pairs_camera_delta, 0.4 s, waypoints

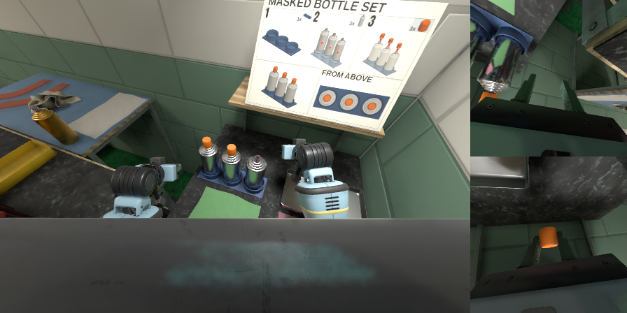R 219 -28 649, 1 -13 99, -100 0 1, 32. L -234 39 588, 0 -9 100, -100 -1 0, 50. Base. Camera 637, 0 -63 -78

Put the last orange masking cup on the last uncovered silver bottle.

R: position x=-90 y=-4 z=-87 rotation rx=-0.1 ry=-11.0 rz=-14.0 grip=-5 | L: position x=+0 y=+0 z=+0 | base forward=+0 left=+0 turn_left=+0.0
